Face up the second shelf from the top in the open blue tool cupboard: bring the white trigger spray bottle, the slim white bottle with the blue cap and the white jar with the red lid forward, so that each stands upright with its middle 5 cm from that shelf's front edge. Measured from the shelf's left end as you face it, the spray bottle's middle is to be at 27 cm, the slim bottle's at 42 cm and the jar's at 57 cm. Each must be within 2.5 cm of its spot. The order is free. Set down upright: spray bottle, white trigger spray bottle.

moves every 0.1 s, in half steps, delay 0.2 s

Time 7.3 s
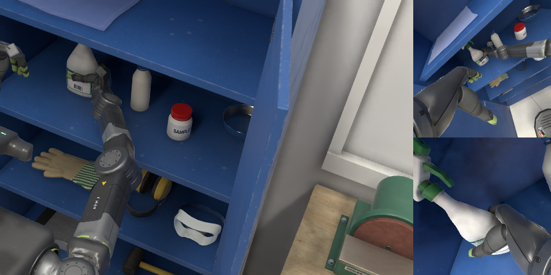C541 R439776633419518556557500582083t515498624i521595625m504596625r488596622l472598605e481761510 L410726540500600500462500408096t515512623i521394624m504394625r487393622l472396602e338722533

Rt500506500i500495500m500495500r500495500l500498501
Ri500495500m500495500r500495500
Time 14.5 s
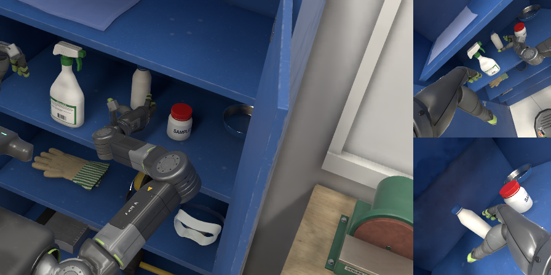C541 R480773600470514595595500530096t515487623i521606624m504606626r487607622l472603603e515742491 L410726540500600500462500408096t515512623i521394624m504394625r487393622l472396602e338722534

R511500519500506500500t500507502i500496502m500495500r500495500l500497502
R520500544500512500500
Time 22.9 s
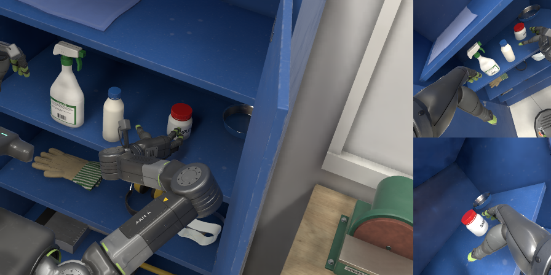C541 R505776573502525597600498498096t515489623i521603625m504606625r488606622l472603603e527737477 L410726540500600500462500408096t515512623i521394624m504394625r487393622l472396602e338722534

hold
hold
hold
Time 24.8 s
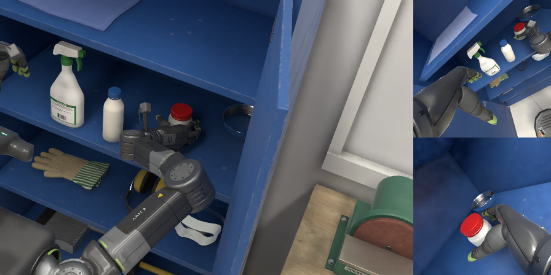C541 R518781592510532594599500489096t515489623i521603625m504606625r488606622l472603603e522741485 L410726540500600500462500408096t515512623i521394624m504394625r487393622l472396602e338722534

hold
hold
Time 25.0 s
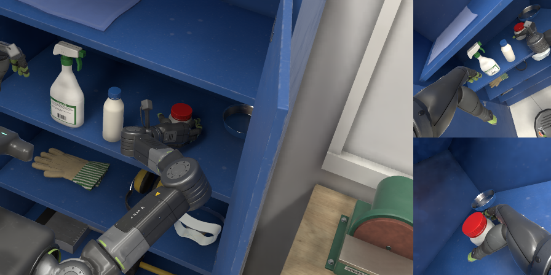C541 R518781593510532594599500489096t515489623i521603625m504606625r488606622l472603603e521742486 L410726540500600500462500408096t515512623i521394624m504394625r487393622l472396602e338722534

R501496497
hold
Rt500509501i500496500m500495500r500496500l500496502
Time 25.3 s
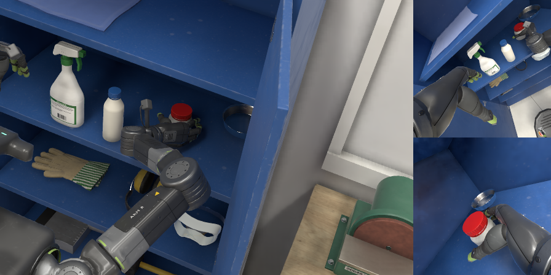C541 R518781593510532594599500489096t515489623i521603625m504606625r488606622l472603603e521742486 L410726540500600500462500408096t515512623i521394624m504394625r487393622l472396602e338722534

hold
Rt500507501m500495500r500496500l500495502
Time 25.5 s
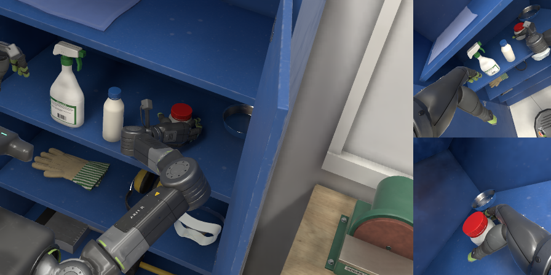C541 R518781593510532594599500489092t515494624i520599626m504603625r488604622l472599605e521742486 L410726540500600500462500408096t515512623i521394624m504394625r487393622l472396602e338722534

Rt500505500m500495500r500496500l500495502
Rt500505500m500495500r500496500l500495502
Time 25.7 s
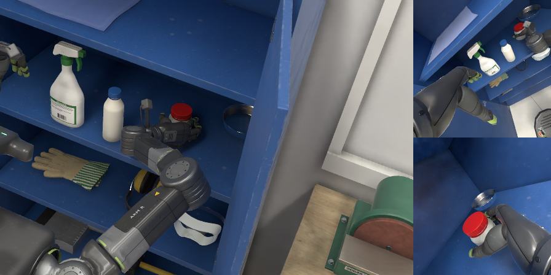C541 R518781593510532594599500489086t515497624i520596627m504601625r488602622l473596607e521742486 L410726540500600500462500408096t515512623i521394624m504394625r487393622l472396602e338722534

Ri501505498m500495500r500496500l499494501
Rt500505500i501509498m500495500r500496500l499495501
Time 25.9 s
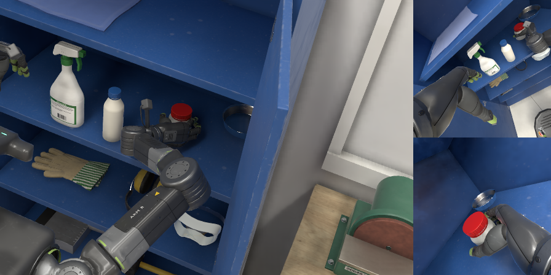C541 R518781593510532594599500489080t515501624i520595627m504597625r488598622l473590609e521742486 L410726540500600500462500408096t515512623i521394624m504394625r487393622l472396602e338722534

Rt500505500m500495500r500496500l499498500
Rt500505500m500495500r500496500
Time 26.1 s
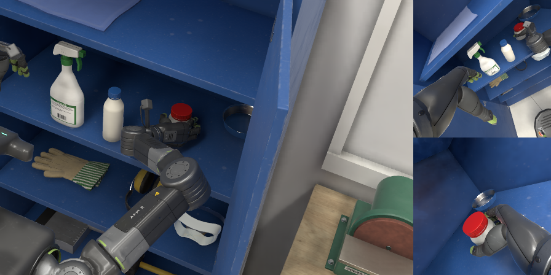C541 R518781593510532594599500489078t515504624i521599626m504593625r488596622l473584611e521742486 L410726540500600500462500408096t515512623i521394624m504394625r487393622l472396602e338722534

Rt500504500m500495500r499495500l499503498
Rt500501500m500495500r499495500l499503498
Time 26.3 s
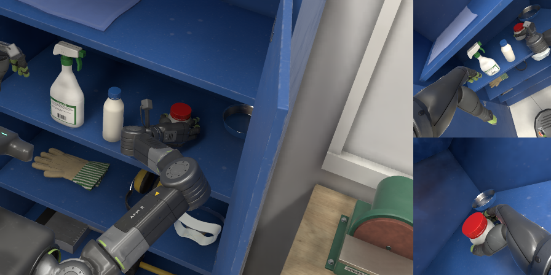C541 R518781593510532594599500489076t515506624i521602626m504591625r488594622l473583611e521742486 L410726540500600500462500408096t515512623i521394624m504394625r487393622l472396602e338722534

Rt500503500i499500500m500499500r500499500l499510497
Rt501512500i500496501m500498500
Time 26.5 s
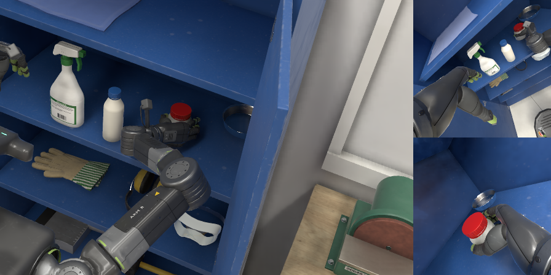C541 R518781593510532594599500489075t515506624i521602625m504589625r487590622l473583611e521742486 L410726540500600500462500408096t515512623i521394624m504394625r487393622l472396602e338722534

Rt501520499i500492502m500496500r500502500
R500492496t501520499i500492502m500493500
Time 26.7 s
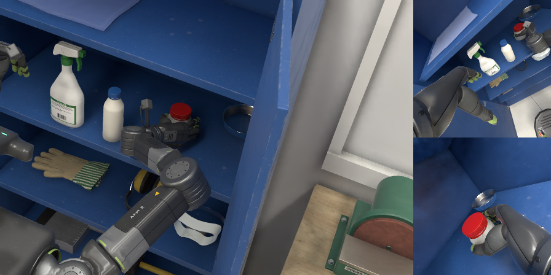C541 R518781593510532594599500489073t515508624i521601626m504591625r488591622l473589609e521742486 L410726540500600500462500408096t515512623i521394624m504394625r487393622l472396602e338722534

R499484494t500517498i500492501m500488499r500498500l500501500
R495476489m501484499r500495500
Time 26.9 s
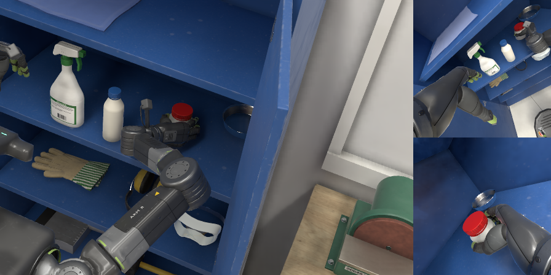C541 R518781593510532594599500489066t516513625i521595627m504594626r487593622l472591608e521742486 L410726540500600500462500408096t515512623i521394624m504394625r487393622l472396602e338722534

R489472481t499515498m501484498
R489478481i500498501l500499500
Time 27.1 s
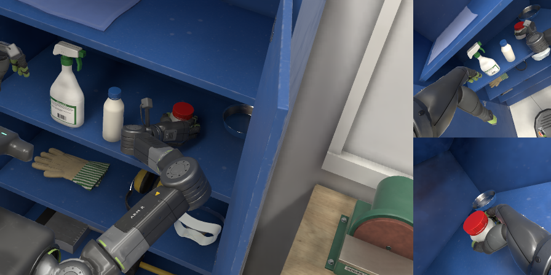C541 R518779592510532594599500489065t516513625i521592627m504593625r487592622l472592608e521741485 L410726540500600500462500408096t515512623i521394624m504394625r487393622l472396602e338722534

R494488487t499517498m501486499r501496500
hold
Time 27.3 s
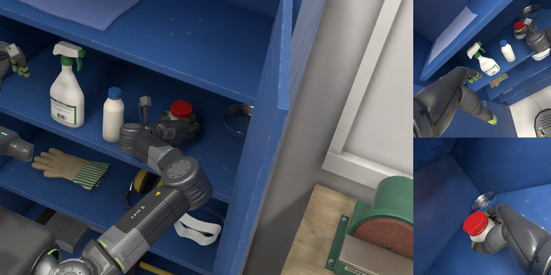C541 R517776590510532594599500489065t516512625i521592628m504592625r487591622l472591608e522739484 L410726540500600500462500408096t515512623i521394624m504394625r487393622l472396602e338722534

hold
hold
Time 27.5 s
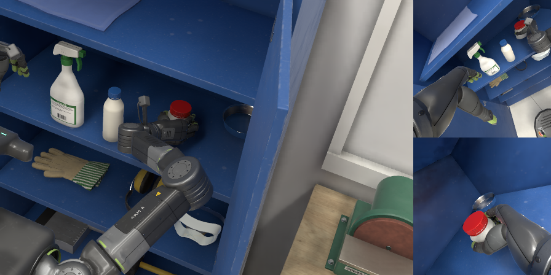C541 R516776590510532594599500489066t516512625i521593628m504592626r487590622l472591608e522739484 L410726540500600500462500408096t515512623i521394624m504394625r487393622l472396602e338722534

R490496483
R479496463499500498500t498517498m501487499
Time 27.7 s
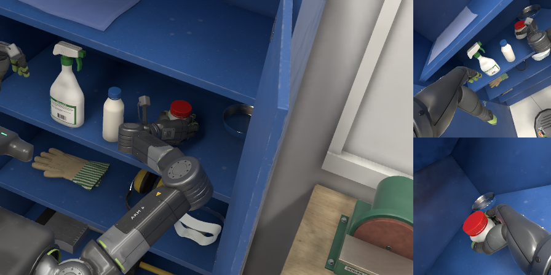C541 R516776590510532594599500489066t516512625i521593628m504592626r488590622l472591608e522739484 L410726540500600500462500408096t515512623i521394624m504394625r487393622l472396602e338722534

R472496447501500497500e504482485
R467498440500500496500
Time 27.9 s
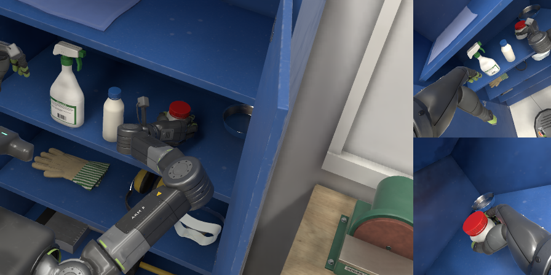C541 R514776587510533594599500489066t516512625i521593628m504592626r488590622l472591608e522738483 L410726540500600500462500408096t515512623i521394624m504394625r487393622l472396602e338722534

R464500439500500496500
R464502439
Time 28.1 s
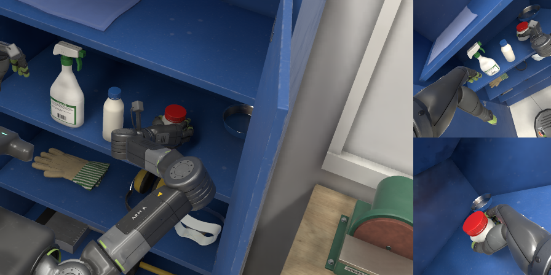C541 R510776579511532594599498489066t515512625i521593628m504592626r488590622l472591608e523736481 L410726540500600500462500408096t515512623i521394624m504394625r487393622l472396602e338722534

R470506448501500497500
R476508456
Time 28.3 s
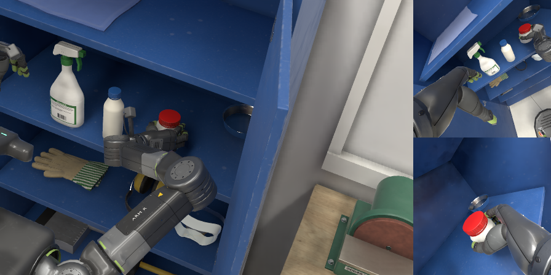C541 R507777574511532594599497489066t515512625i521593628m504592626r488590622l472591608e524735479 L410726540500600500462500408096t515512623i521394624m504394625r487393622l472396602e338722534

R483512468501500497500
R488514479
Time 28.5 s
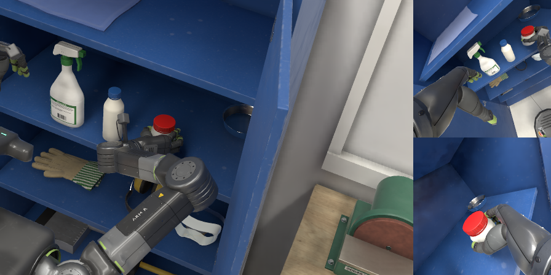C541 R504778569512531594599496489066t515512625i521593628m504592626r488590622l472591608e524735479 L410726540500600500462500408096t515512623i521394624m504394625r487393622l472396602e338722534

R493516490
R498512496t497517498
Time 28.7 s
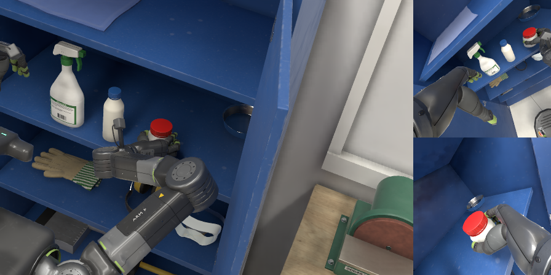C541 R503779567512531594599495489066t515512625i521593628m504592626r488590622l472591608e524735479 L410726540500600500462500408096t515512623i521394624m504394625r487393622l472396602e338722534

R499506498
hold
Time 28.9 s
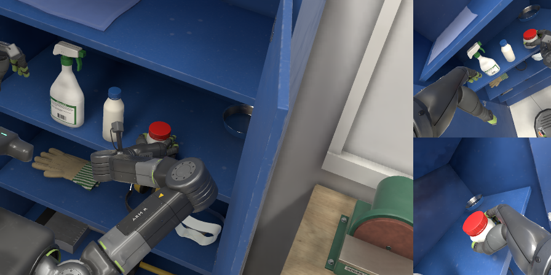C541 R503781567512531594599496489066t515512625i521593628m504592626r488590622l472591608e524736480 L410726540500600500462500408096t515512623i521394624m504394625r487393622l472396602e338722534

hold
hold
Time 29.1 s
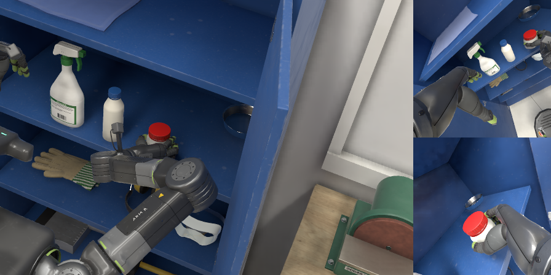C541 R503781567512531594599496489066t515512625i521593628m504592626r488590622l472591608e524736480 L410726540500600500462500408096t515512623i521394624m504394625r487393622l472396602e338722534

Rt499509499i500499500m500493499r500498500
R501500497t501500500i500501500m500499500r500499500
Rt500499500m500501500r500501500l500501500
Rt500499500i500502499m500502500r500502500
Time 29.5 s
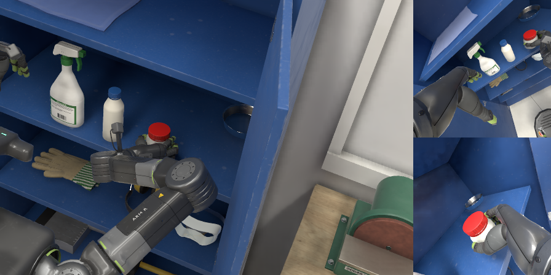C541 R503781567512531594599496489067t515510624i521593628m504592625r488590622l472591608e524736480 L410726540500600500462500408096t515512623i521394624m504394625r487393622l472396602e338722534

Rt499499500m500503500r500503500l500502500
Rt499498500m500503500r500504500l500503499
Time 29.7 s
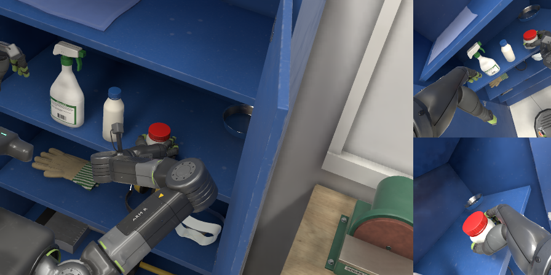C541 R503781567512531594599496489070t515509625i521593628m504593626r488592622l472592608e524736480 L410726540500600500462500408096t515512623i521394624m504394625r487393622l472396602e338722534

Rt499487500i500507498m500508500r500509500l500509496
Rt500478497i500513497m500511500r500512500l500511495
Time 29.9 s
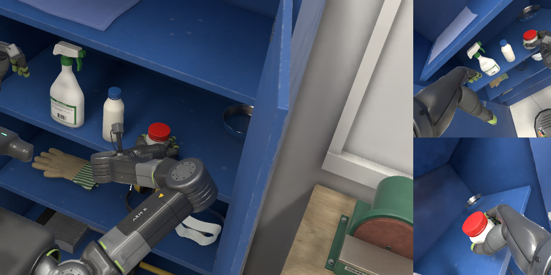C541 R503781567512531594599496489072t515506625i521592628m504596626r487595622l472593608e524736480 L410726540500600500462500408096t515512623i521394624m504394625r487393622l472396602e338722534

Ri500514496m500508500l500508496
Rt500492498i500510497r500505500l500504498
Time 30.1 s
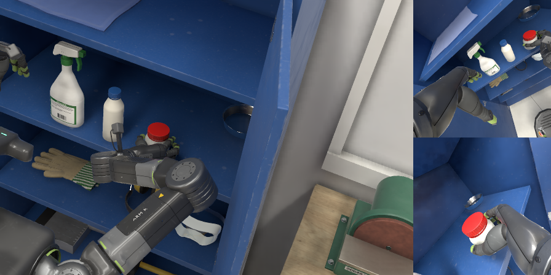C541 R503781567512531594599496489095t515491623i521599626m504604626r487603622l472601604e524736480 L410726540500600500462500408096t515512623i521394624m504394625r487393622l472396602e338722534

Rt500500501
hold
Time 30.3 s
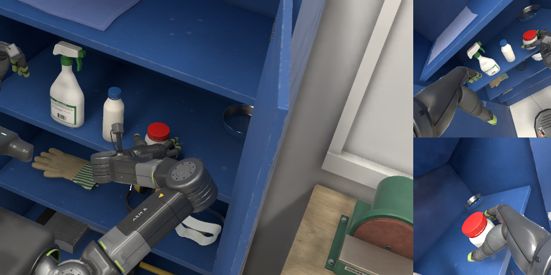C541 R503781567512531594599496489096t515487622i521603625m504605626r487605622l472603603e524736480 L410726540500600500462500408096t515512623i521394624m504394625r487393622l472396602e338722534

hold
hold
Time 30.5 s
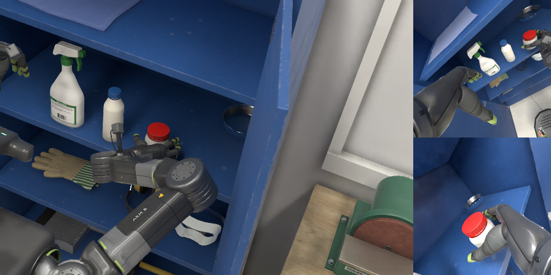C541 R503781567512531594599496489096t515488623i521604625m504605626r487606622l472604603e524736480 L410726540500600500462500408096t515512623i521394624m504394625r487393622l472396602e338722534

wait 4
Ri500501500
hold
R500496489
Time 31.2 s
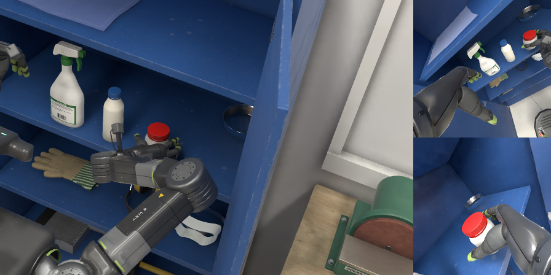C541 R503781567512531594599496489096t515489623i521605625m504605626r487606622l472604603e524736480 L410726540500600500462500408096t515512623i521394624m504394625r487393622l472396602e338722534

R497492473500502500500
R494486452e505484482
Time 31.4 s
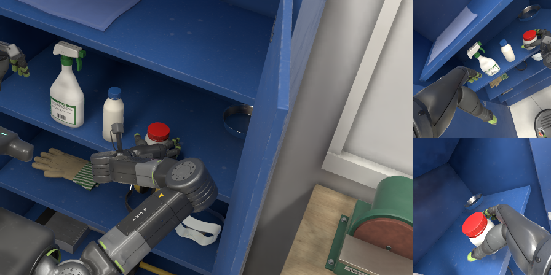C541 R503781566512531594599496489096t515489623i521605624m504605626r487606622l472604603e524736480 L410726540500600500462500408096t515512623i521394624m504394625r487393622l472396602e338722534

R490482434e508480474
R485482428e508480474
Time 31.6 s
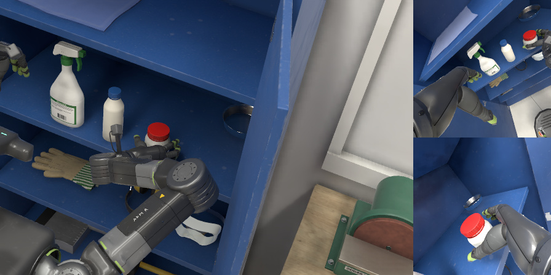C541 R502780562512531594599496488096t515489623i521605624m504605626r487606622l472604603e525735478 L410726540500600500462500408096t515512623i521394624m504394625r487393622l472396602e338722534

R474484428500502500500
R459486433
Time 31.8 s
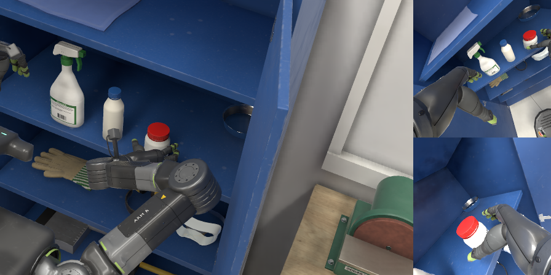C541 R500778553513531594599495488096t515489623i521605624m504605626r487606622l472604603e526733475 L410726540500600500462500408096t515512623i521394624m504394625r487393622l472396602e338722534

R445488437e459458512
R445490441e444440512
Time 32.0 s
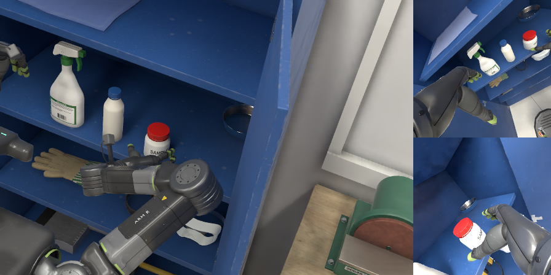C541 R497777547513531594599496488096t515489623i521605624m504605626r487606622l472604603e525731475 L410726539500600500462500408096t515512623i521394624m504394625r487393622l472396602e338722534

R456488445500498500500e449444503
R473492459e468462497
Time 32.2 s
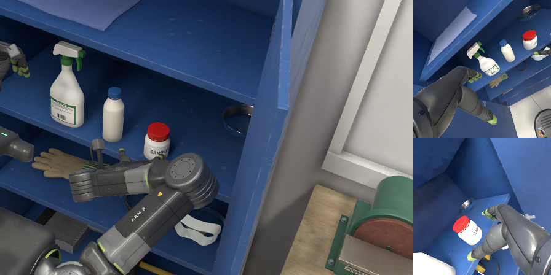C541 R491776541513531594599496488096t515489623i521605624m504605626r487606622l472604603e519725476 L410726540500600500462500408096t515512623i521394624m504394625r487393622l472396602e338722534

R491496480
hold
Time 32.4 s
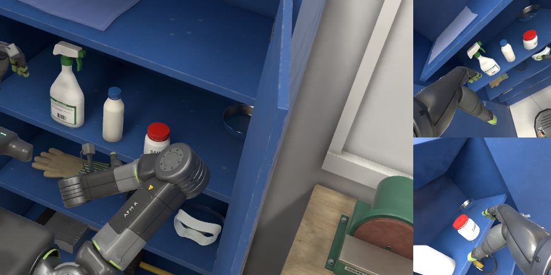C541 R488775536512531594599496489096t515489623i521605624m504605626r487606622l472604603e516720476 L410726540500600500462500408096t515512623i521394624m504394625r487393622l472396602e338722534

R502498499
hold
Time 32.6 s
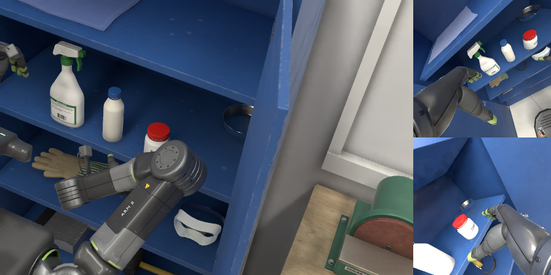C541 R488775536512531594599496489096t515489623i521605624m504605626r487606622l472604603e515720475 L410726539500600500462500408096t515512623i521394624m504394625r487393622l472396602e338722534

hold
hold
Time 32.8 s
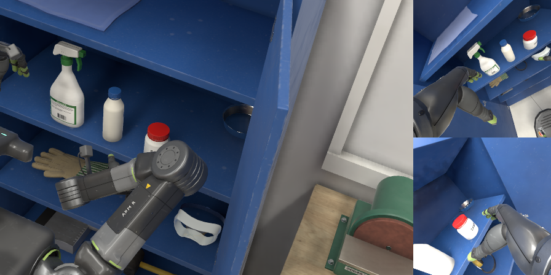C541 R488775536512531594599496488096t515489623i521605624m504605626r487606622l472604603e515720475 L410726540500600500462500408096t515512623i521394624m504394625r487393622l472396602e338722534

hold
hold
